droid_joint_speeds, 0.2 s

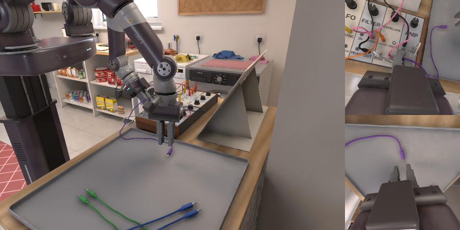R joints 3 54 40 50 -10 37 -76, 529 -239 924, -2 -11 -99, 99 -14 0, 21. L joints -34 47 40 101 15 -48 3, 429 -13 940, 62 -20 -75, -30 -95 1, 9. Torso joints 876. Base. Camera 655 -825 1286, -16 89 -42, 99 16 -3

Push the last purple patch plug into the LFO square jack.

[0.06, 0.33, -0.09, -0.19, -0.01, -0.06, -0.15, 0.84, 0.01, 0.14, 0.01, -0.13, -0.02, -0.02, 0.01, 1.00, 0.000, 0.000, 0.000, 0.00]
